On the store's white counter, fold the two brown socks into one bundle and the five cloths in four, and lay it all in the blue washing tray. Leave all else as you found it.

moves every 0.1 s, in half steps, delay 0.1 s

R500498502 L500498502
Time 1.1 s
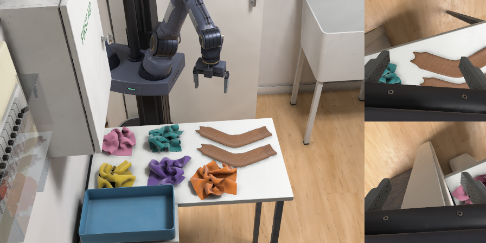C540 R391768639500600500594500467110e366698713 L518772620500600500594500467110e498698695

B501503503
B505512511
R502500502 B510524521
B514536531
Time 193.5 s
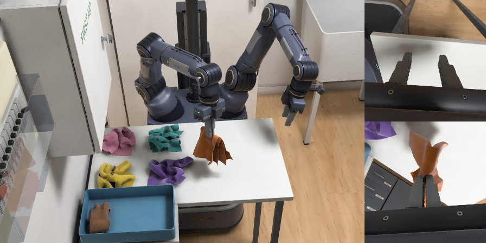C540 R513770549501597476570517570003e463722623 L588787585479598499503499400042e584717662

R456482452486476508500
R456484450486476508500
R458488451486478508500
R456492450486478508500
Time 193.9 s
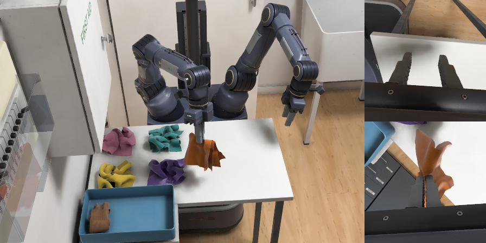C540 R504767538501594467555527579003e459723622 L588787585479598499503499400042e584717662

R456496450486480508500
R456496450484482507500
R452498448484482507500
R450498448484482509500
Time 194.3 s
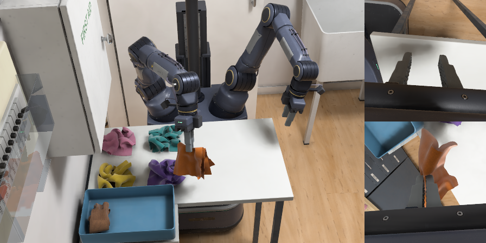C540 R495766527501590457541539583003e455724620 L588787585479598499503499400042e584717662

R450498448484482509500
R450498448482482509500
R448498446482484509500
R450498446482486509500
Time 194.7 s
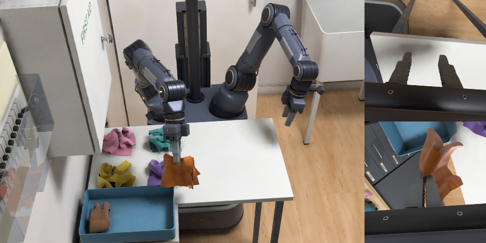C540 R484766515501585447527551582003e450725617 L588787585479598499503499400042e584717662

R450498444482486509500
R452498446482486509500
R454498448482486509500
R460498451482488509500
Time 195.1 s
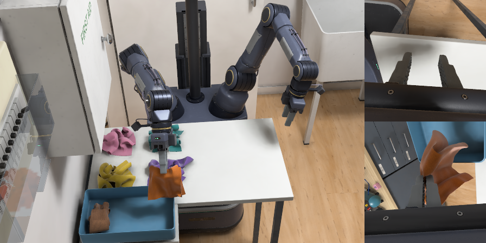C540 R474766503502577437514563577003e446728614 L588787585479598499503499400042e584717662

R462498451484492509500
R466498451484494507500
R470504451484494505500
R472510449482494505500
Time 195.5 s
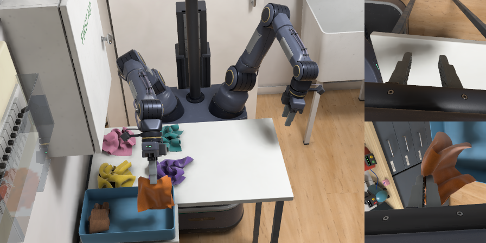C540 R466766492502569428506572569003e444731610 L588787585479598499503499400042e584717662

R476520449484494505500
R480526451484494505500
R483532461488496506500
R487530476490498504500
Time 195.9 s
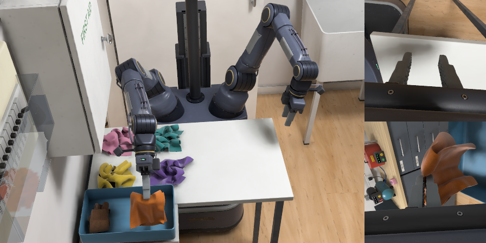C540 R461771481502561421500579561003e442737605 L588787585480598499503499400042e584717662

R492532490
R496534498
R498532502
R498528504
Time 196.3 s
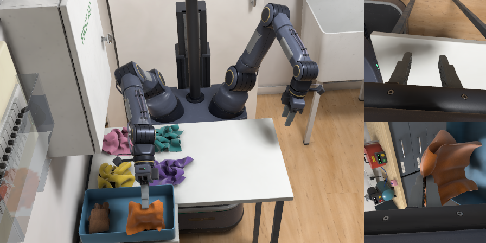C540 R460778478502558419498581558003e442739603 L588787585480598499503499400042e584717662

R500516504
hold
hold
hold
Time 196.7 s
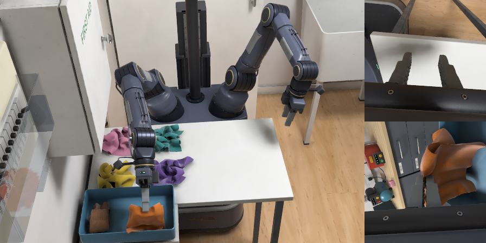C540 R460782479502559419498581559003e442739602 L588787585480598499503499400042e584717662

hold
R498498502
hold
hold
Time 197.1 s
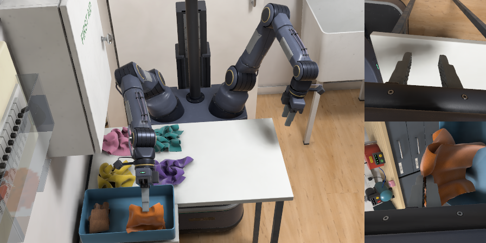C540 R460782478502559419498581559003e442739602 L588787585480598499503500400042e584717662

hold
hold
R500502506506500500500
R500508512514500500500
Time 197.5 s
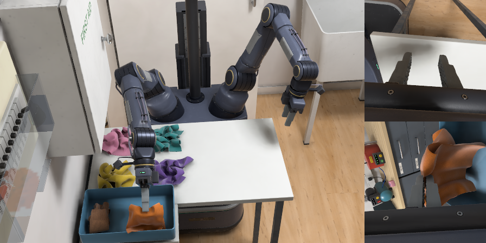C540 R460782479502559419498581559003e442739602 L588787585480598499503500400042e584717662

R499510516518500501500
R497512518520500501500
R497514518520500501500
R499516520518500501500
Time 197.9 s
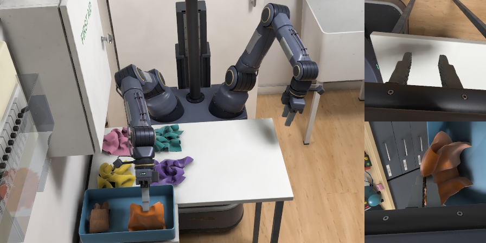C540 R460784482502569428498572569003e442741601 L588787585480598499503499400042e584717662

R499518524516500501500
R499520528514500500500
R499524532514500500500
R499526532512500500500
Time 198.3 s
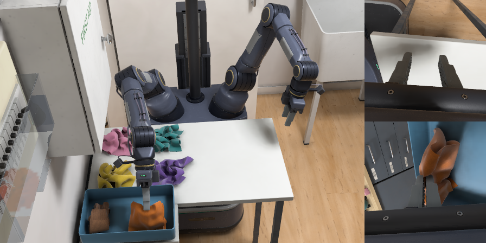C540 R460789486501577437498563577003e442742600 L588787585479598499503500400042e584717662

R497524530510500500500
R497520526508500498500
R499510516506500498500
hold
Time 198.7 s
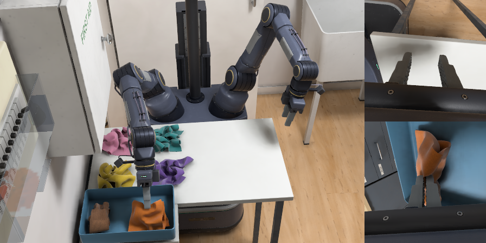C540 R459794492502581442498558581003e440740602 L588787585479598499503500400042e584717662

hold
hold
hold
hold
hold
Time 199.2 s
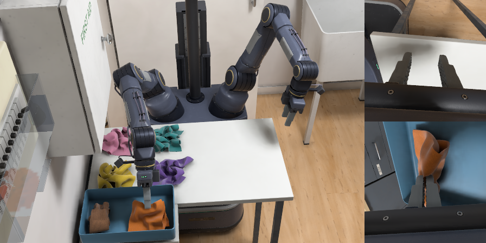C540 R459794492502582443498557582003e440740602 L588787585480598499503500400042e584717662

hold
hold
hold
hold
R498506510
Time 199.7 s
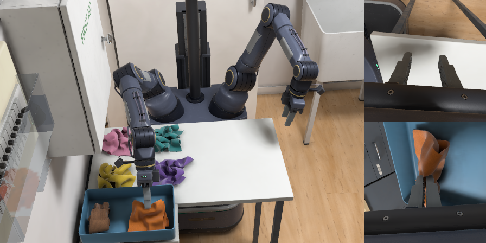C540 R459794492502582443498557582003e440740602 L588787585480598499503500400042e584717662

R497514516502500500500
R497518520504500500500
R497520524506500500500
R495522524506500500500
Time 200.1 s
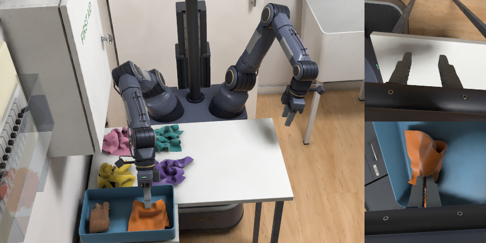C540 R459797495502583444498556583003e439739603 L588787585479598499503500400042e584717662

R495522524506500500500
R497526524508500500500
R497526524508500500500
R497524522508500500500
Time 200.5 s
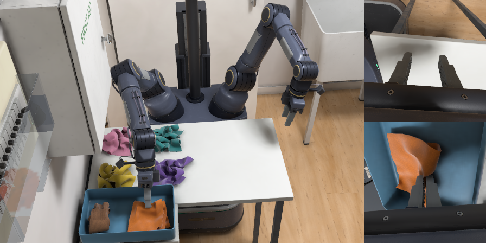C540 R459803500501586448498552586003e438737605 L588787585479598499503500400042e584717662

R497520520506500500500
R498512512
hold
hold
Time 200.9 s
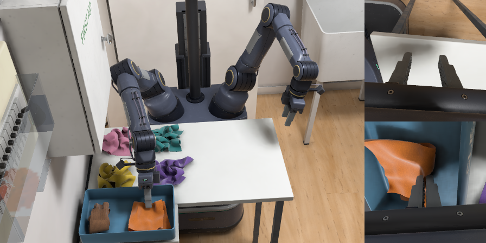C540 R458807503501587451498549587003e437737605 L588787585480598499503500400042e584717662

hold
R500498502504500500510
R500498502508498500512
R500496502510498500500
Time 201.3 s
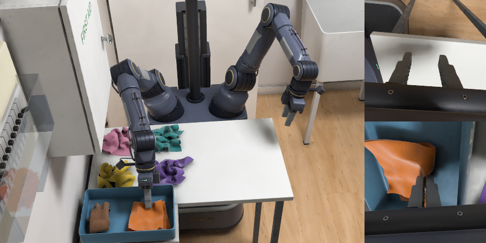C540 R458807503501588453498547588003e437737605 L588787585480598499503499400042e584717662

R500496504510500500500
R502488508508500500500
R500476512506500500507
R499464516504500500500
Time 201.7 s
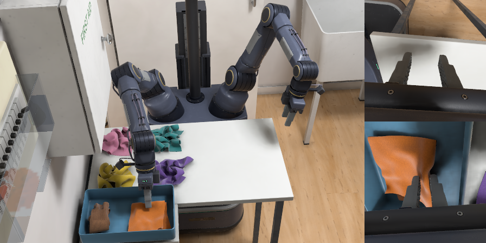C540 R458805504501591459498541591021e438739603 L588787585480598499503500400042e584717662

R497458520502500498505
R493452524500500494500
R487452524498498488503
R485454522497496482500
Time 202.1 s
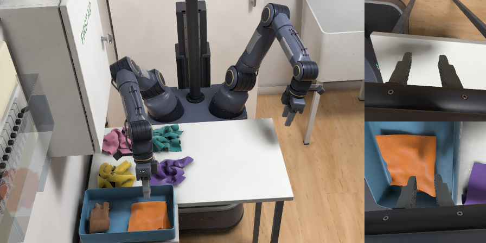C540 R458796508504591460499540592030e437736607 L588787585479598499503500400042e584717662

R485458518495496482500
R490472510496498488500
R496490504
hold
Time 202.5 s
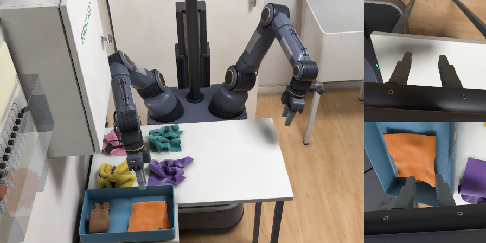C540 R455789510514589458501543590030e431733612 L588787586480598499503499400042e584717662

hold
L480498501498508500500
L460498499498518500500
L448500496496522500500
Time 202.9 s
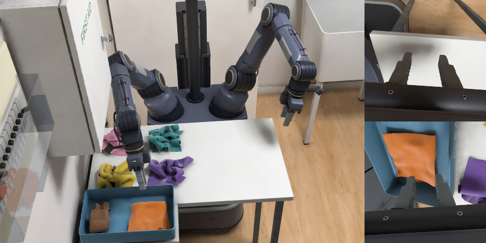C540 R455789510514589458501543590030e431733612 L586787585479598499499499400042e584716662

L442500494494522498495
L438498496494524498500
L434498496494526498500
L432500494494528498500
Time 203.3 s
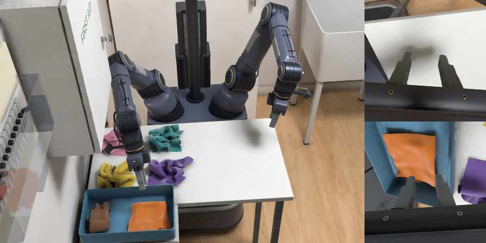C540 R455789510514589458501543590030e431733612 L573787584481598499481495402042e584716662

L430500494494530498495
L426500494494530500500
L424500493494530500500
L424498493494532498500
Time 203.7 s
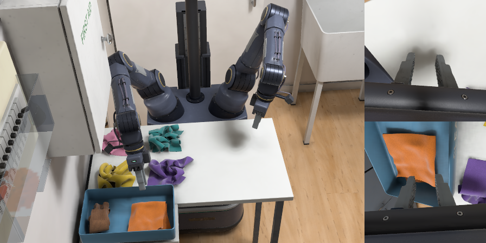C540 R455789510514589458501543590030e431733612 L558788582482598499460492409032e583716659

L424498493494532498496
L424500493494530498500
L426500494494530498500
L428500496496532498500
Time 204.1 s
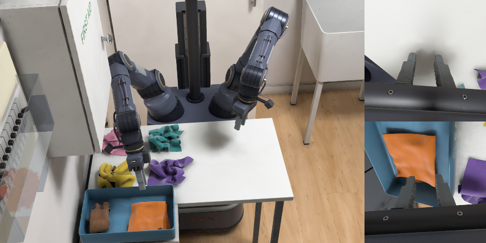C540 R455789510514589458501543590030e431733612 L541788580484599499440489421028e582717653

L430500496496530498496
L432502496494530498500
L436502496494528498500
L440502496496528498500
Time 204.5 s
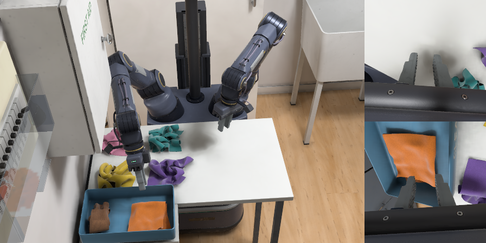C540 R455789510514589458501543590030e431733612 L526788579486599499423489437024e579718644

L438504496496528498500
L440510498496526498500
L438512498496528498496
L438516498496530496500
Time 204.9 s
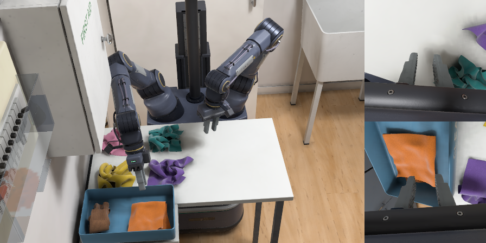C540 R455789510514589458501543590030e431733612 L513790578488599500412489454024e574720636

L440518498496530496500
L442520498496528496500
L444520496496526498500
L446520498498526498500
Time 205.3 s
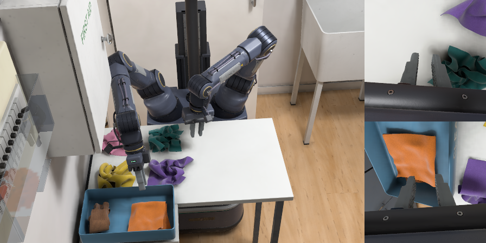C540 R455789510514589458501543590030e431733612 L500794577491600500404491475020e566722627

L450520498498526496500
L452518498498524496500
L456516499498520498496
L462514499498518498500
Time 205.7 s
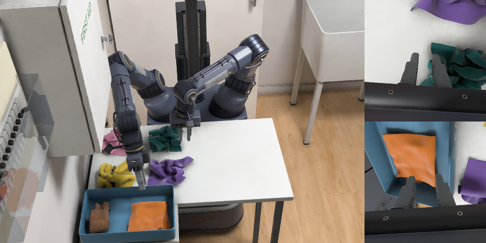C540 R455789510514589458501543590030e431733612 L489798576494600500400494493020e558726619

L470512501498516498500
L484506501498510500500
hold
hold
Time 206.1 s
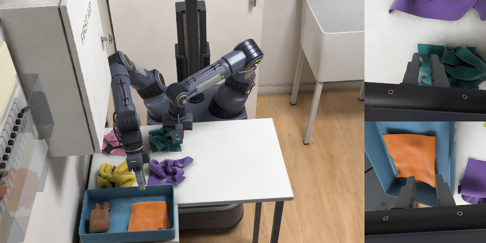C540 R455789510514589458501543590030e431733612 L484801576495600500400495503016e553729616

L502498502
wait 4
L504498502
hold
hold
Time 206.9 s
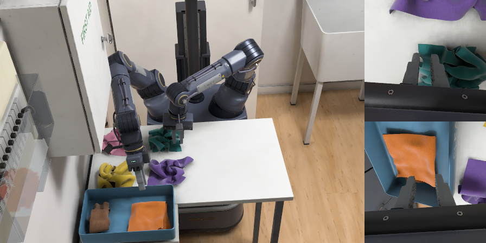C540 R455789510514589458501543590030e431733612 L484801576495600499400495503016e553728616

hold
L498508498
L494518496
L490524494
L490526494500500498510
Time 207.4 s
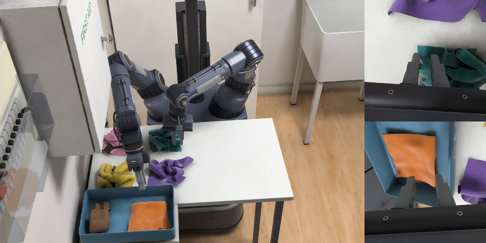C540 R455789510514589458501543590030e431733612 L483803575495600500400495503016e553729615

L492526496
L494520498
L498514502
L500512506
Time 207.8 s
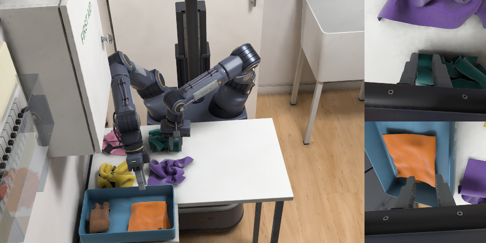C540 R455789510514589458501543590030e431733612 L481808574496600500400496503026e550731612

L502508510
L502506510
L502504508
L502504506500500500503
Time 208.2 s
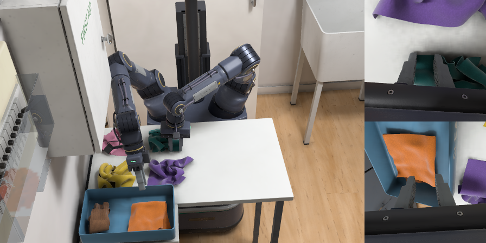C540 R455789510514589458501543590030e431733612 L481810575496600500400496503026e550732612

L500502502
L498500502500500500510
L496500502
L496500502500500500504
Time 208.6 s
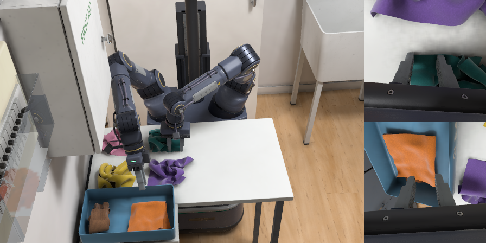C540 R455789510514589458501543590030e431733612 L481811575496600500400496503036e550732612

L496500502
L496500502
hold
L500502502500500498500
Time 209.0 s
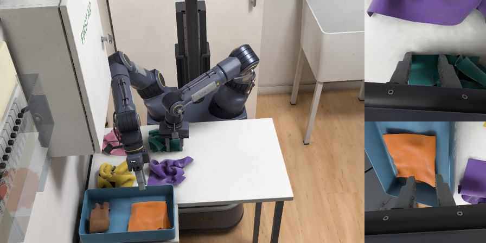C540 R455789510514589458501543590030e431733612 L480811575496600500400496503040e549732612

L500502502500500494500
L500502502500500494500
hold
hold
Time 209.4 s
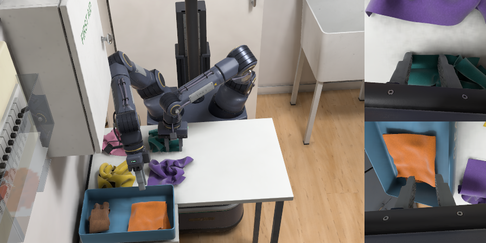C540 R455789510514589458501543590030e431733612 L479811575499600500400499503040e547732612

L502500502500500500493
hold
hold
L502500502500500500504
L502500502500500500503
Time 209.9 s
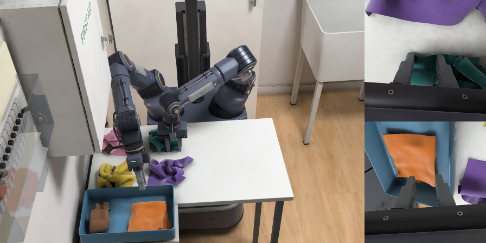C540 R455789510514589458501543590030e431733612 L479811575500600500400500503033e546732612

hold
L502500502498500500497
hold
hold
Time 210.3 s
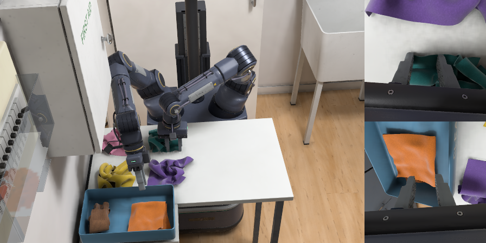C540 R455789510514589458501543590030e431733612 L479811575500600500400500503036e546732612

L502502500500498500493
hold
L502502502500500500500
L502502502500500500497
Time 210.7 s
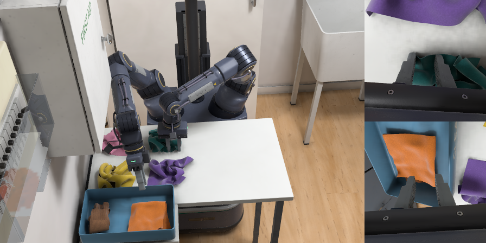C540 R455789510514589458501543590030e431733612 L480811575500600500400500502029e546732612

hold
L502502502500500500495
hold
hold
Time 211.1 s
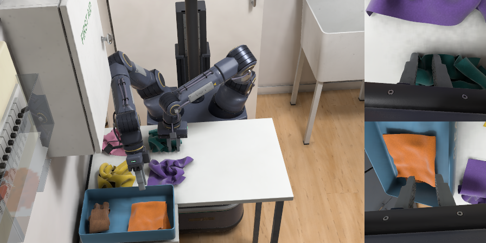C540 R455789510514589458501543590030e431733612 L480811575500600500400500502022e546732612

hold
L502502502500500500496
hold
L502502502500500500495
hold
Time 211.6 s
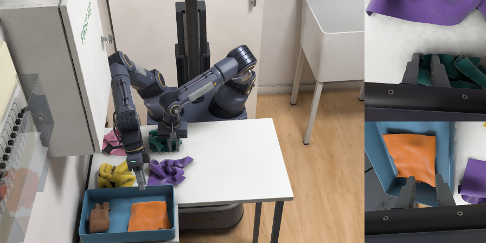C540 R455789510514589458501543590030e431733612 L480811575500600500400500502018e546732612

L502502502500500500497
hold
L502502502500500500497
hold
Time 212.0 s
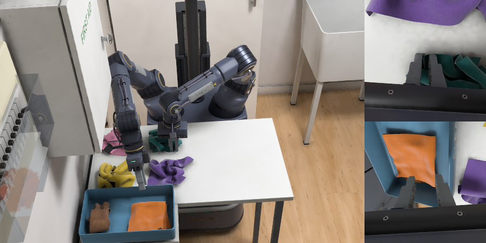C540 R455789510514589458501543590030e431733612 L480811575500600500400500502010e546732612

hold
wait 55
L504494500
L506486500
L508480502500500500495
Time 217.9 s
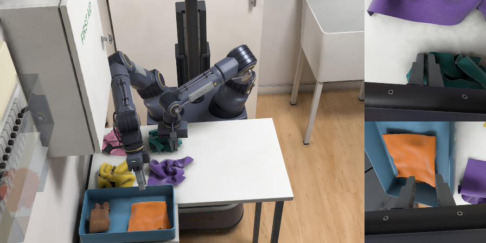C540 R455789510514589458501543591030e431733612 L480810575500600500400500502005e547732612

L510480502
L516484503500496502500
L522488505500490502500
L528490505500484504500
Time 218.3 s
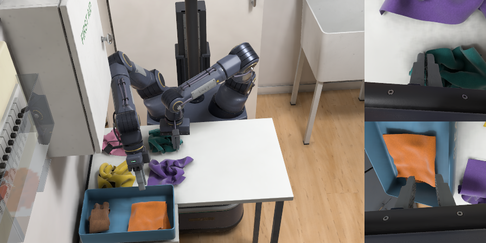C540 R455789510515589458501543590030e431733612 L483807575499600500400499500002e549731613

L534492507500480506500
L540490507500476506500
L542492507502472508500
L540494507502472508500
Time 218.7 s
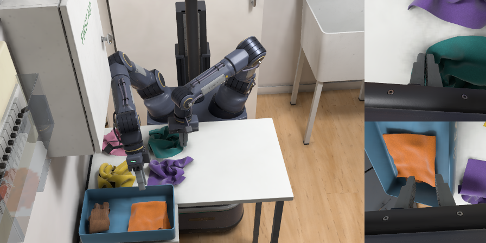C540 R455789510515589458501543590030e431733612 L490805577495600499401495484002e556727617

L538494507502472506500
L534494507502476506500
L528494507502482504500
L516496505502490502500
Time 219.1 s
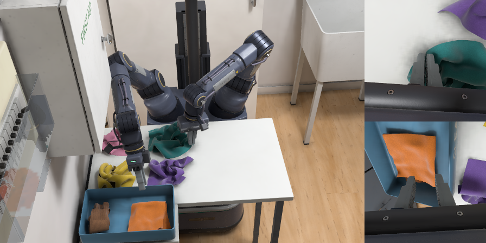C540 R455789510514589458501543590030e431733612 L497804578490600499406491466002e563724623

hold
hold
hold
hold
R510500514502500502500 L516494501500494502500
